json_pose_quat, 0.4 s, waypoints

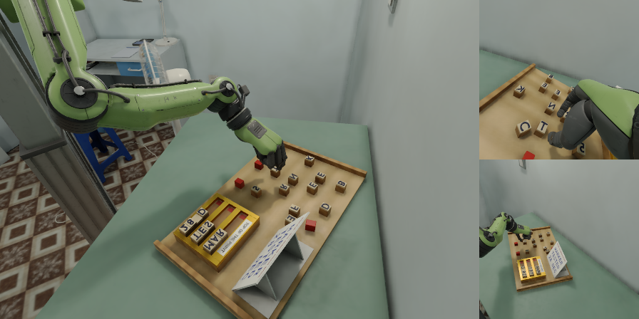R 374 -490 888, 14 0 -99, 31 -95 5, 18, tips 16 24 124, 15 70 125, 7 44 74, -10 40 66. Base. Camera 46 -919 1361, 37 67 -64, 84 -54 -8
{"arm": {"position": [0.374, -0.490, 0.888], "rotation": [0.014, 0.984, 0.161, 0.071], "gripper": 0.018, "thumb": [0.016, 0.024, 0.124], "index": [0.015, 0.070, 0.125], "middle": [0.007, 0.044, 0.074], "ring": [-0.010, 0.040, 0.066]}, "base": [0.000, 0.000, 0.000]}

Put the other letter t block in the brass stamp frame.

{"arm": {"position": [0.390, -0.485, 0.866], "rotation": [-0.004, 0.984, 0.162, 0.070], "thumb": [0.015, 0.024, 0.124], "middle": [0.006, 0.044, 0.074]}}
